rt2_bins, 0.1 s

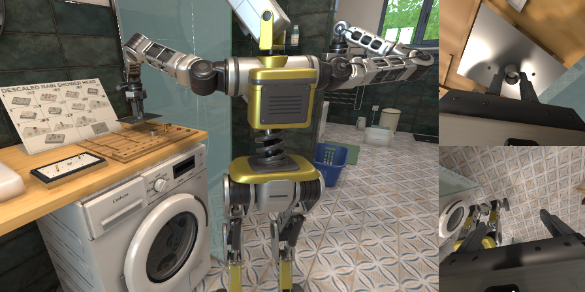R 241 -329 1130, 0 0 -100, 0 -100 0, 110. L 456 565 979, 0 0 -100, 95 -31 0, 31. Base. Camera -744 217 1257, 93 -5 -37, -6 -100 -2

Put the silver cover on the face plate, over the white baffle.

0 128 128 128 128 128 128 0 110 133 130 128 128 128 254 128 128 128
